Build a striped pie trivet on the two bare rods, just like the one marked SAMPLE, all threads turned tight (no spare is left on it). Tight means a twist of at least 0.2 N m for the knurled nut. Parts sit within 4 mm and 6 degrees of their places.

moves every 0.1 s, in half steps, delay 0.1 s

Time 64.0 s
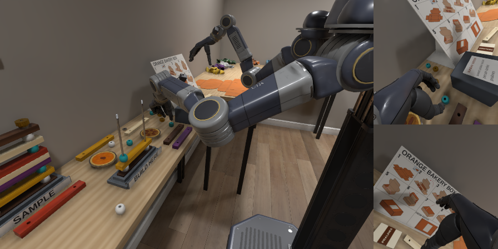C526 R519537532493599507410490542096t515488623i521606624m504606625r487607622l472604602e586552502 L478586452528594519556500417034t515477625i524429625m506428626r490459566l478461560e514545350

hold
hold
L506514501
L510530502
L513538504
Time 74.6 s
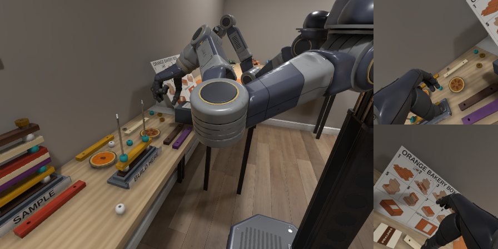C526 R519537532493599507410490542096t515488623i521606624m504606625r487607622l472604602e586552502 L485557416490599504593511464035t515479624i524428625m506428625r490460566l479461559e512531328

L551588541e505542536
L546590536e509540531
L539586532e511540531
L535578531e511538531
L526556524
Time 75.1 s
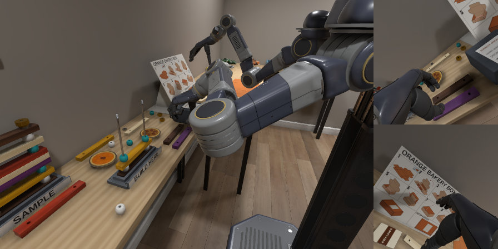C526 R519537532493599507410490542096t515488623i521606624m504606625r487607622l472604602e586552502 L496581426490599504593510464035t515479624i524428625m506428625r490460566l479461559e514542337

L518534513
L509514505
hold
hold
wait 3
L499498496
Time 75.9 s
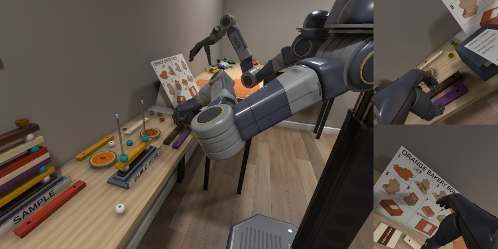C526 R519537532493599507410490542096t515488623i521606624m504606625r487607622l472604602e586552502 L498586429490599504593510464035t515479624i524428625m506428625r490460566l479461559e515545339

hold
hold
hold
L502510498
L500520498
L498526498
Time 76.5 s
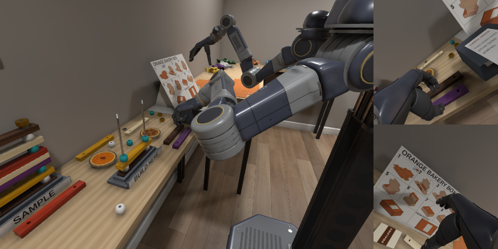C526 R519537532493599507410490542096t515488623i521606624m504606625r487607622l472604602e586552502 L498587428490599504593510464035t515479624i524428625m506428625r490460566l479461559e515546338

L498528498
L500528498e504506499
L500526500
L498520498
L500514498
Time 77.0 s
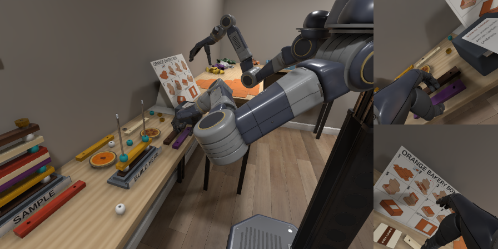C526 R519537532493599507410490542096t515488623i521606624m504606625r487607622l472604602e586552502 L497594429490599504593510464035t515479624i524428625m506428625r490460566l479461559e517548338

L500508498
Lm500499501
Lm500498501
hold
Lt500496500i500504500m500502501
Lt500488500i500512500m500510501
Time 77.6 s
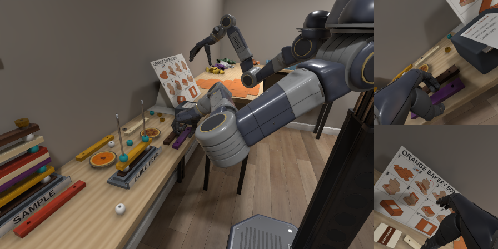C526 R519537532493599507410490542096t515488623i521606624m504606625r487607622l472604602e586552502 L497596429490599504593511464034t515478624i524428625m506430625r490460566l479461559e517549338

Li500512500m500511501
Lt500497499i500502499m500501499
Lt502487496i499504498m500504497r500500498l500500499
Lt503473490i498511496m499510494r500500497l501500497
L502494498t504467486i497516494m499516493
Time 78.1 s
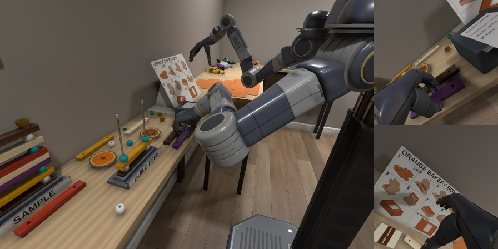C526 R519537532493599507410490542096t515488623i521606624m504606625r487607622l472604602e586552502 L497596429490599504593510464020t515470624i524435625m506435625r490460565l478461559e517549338

L499480494i497517494r500500497l501499497
L494460487t504468486i497519493m500518492r500500497
L485436470l501500498e488470475
L477418455m499517493r500500497l500500498e486458460
L471412444l500500498e493458451
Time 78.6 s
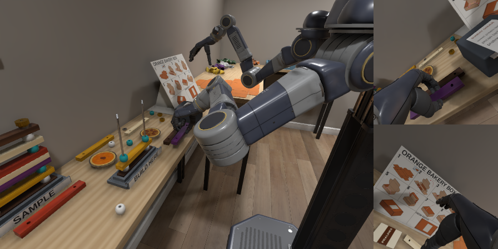C526 R519537532493599507410490542096t515488623i521606624m504606625r487607622l472604602e586552502 L495586424490599504593511464018t515469624i523436625m507437624r490460561l479460555e515543332

L469414440e498460450
L469414440r500499498l500499498e500456449
L469414440e503456451
L469416440e505456455
L467416440t503467485r500499499l500499499
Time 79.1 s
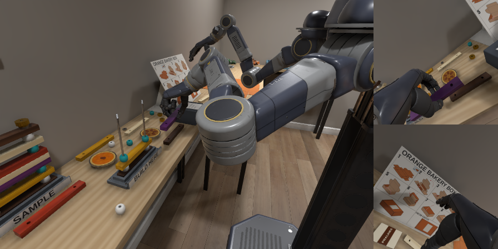C526 R519537532493599507410490542096t515488623i521606624m504606625r487607622l472604602e586552502 L486562408490599504593510464018t515470624i522436625m505437625r490459558l478459552e516531318

L460418439
L453422440
L443430442r500499499e511464466
L435438443
L430452450
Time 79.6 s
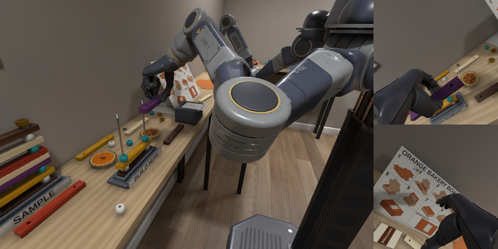C526 R519537532493599507410490542096t515488623i521606624m504606625r487607622l472604602e586552502 L473542393491599504593510464018t515469624i522436625m505437625r490458556l478458551e519522308

L431466458
L447480470
L469490480
L487494492
Lt502467485r499499499
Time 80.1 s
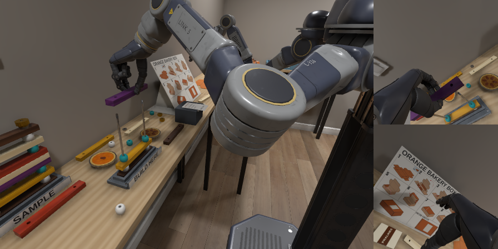C526 R519537532493599507410490542096t515488623i521606624m504606625r487607622l472604602e586552502 L458536384491600504593510464018t515469624i522436625m505437625r490458556l478458551e519520308

hold
L504500499
hold
hold
hold
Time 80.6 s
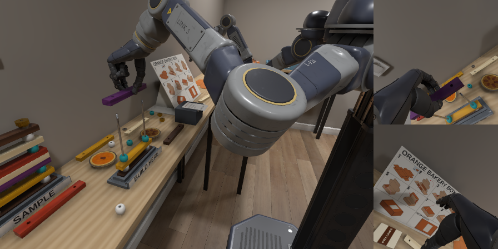C526 R519537532493599507410490542096t515488623i521606624m504606625r487607622l472604602e586552502 L458536384491599504593510464018t514469624i522436625m505437625r489457556l478458551e519520308

L504500499
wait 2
L502498500
hold
Lt502467485i499517494l502502502
hold
Ll502502502
Ll501502502
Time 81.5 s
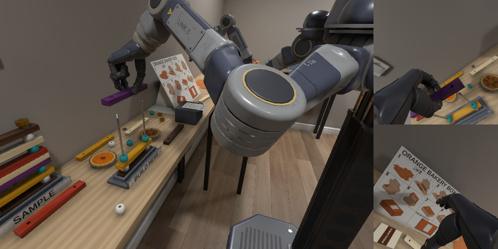C526 R519537532493599507410490542096t515488623i521606624m504606625r487607622l472604602e586552502 L458536384491599504593510464018t513469624i524437625m505436625r490457556l479460552e519520308

Lt504467485
hold
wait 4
L506510499498496498500
L510522499495492497500
L508526499495492497500e498500502
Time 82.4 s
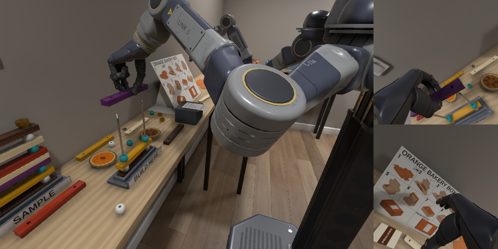C526 R519537532493599507410490542096t515488623i521606624m504606625r487607622l472604602e586552502 L459537384491600502593509465018t513469624i524437625m505436625r489457556l479462554e519521308

L506526499497494496500
L504520499
L504518499
L502516500
L502512500
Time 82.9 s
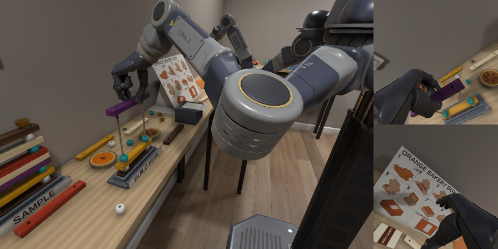C526 R519537532493599507410490542096t515488623i521606624m504606625r487607622l472604602e586552502 L460544384493600500595506469018t513469624i524437625m505436625r489457556l479462554e519523308

L502506500
hold
hold
hold
L504516499
L504534499
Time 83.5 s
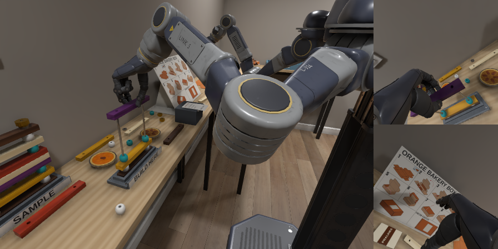C526 R519537532493599507410490542096t515488623i521606624m504606625r487607622l472604602e586552502 L460545384493600501595507469018t513469624i524437625m505436625r489457556l479462554e520524308

L502548498e508526499
L502556498e510526497
L502560498e512530498
L502560500e512534500
L502560500e510530502
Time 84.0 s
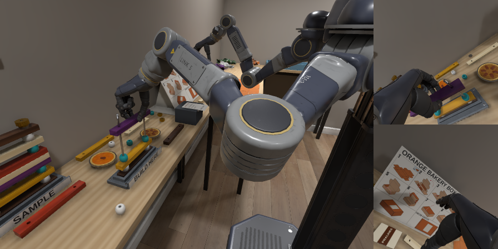C526 R519537532493599507410490542096t515488623i521606624m504606625r487607622l472604602e586552502 L460560384493600500595506469018t513469624i524437625m505436625r489457556l479462554e523532307

L504558499
L504554499
L502546500
L502532498
L502520498
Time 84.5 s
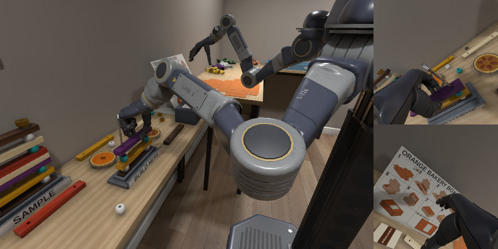C526 R519537532493599507410490542096t515488623i521606624m504606625r487607622l472604602e586552502 L460575384494600501595506469018t513469624i524437625m505436625r489457556l479462554e526540307

hold
L502502500
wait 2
Lt503474490i498512496m500513495l500500501
Lt501491498i499504499m500505499l500500501
Lt500501500i500499500m500499500l501500500
Lt500502500i500498500m500498500l501500500
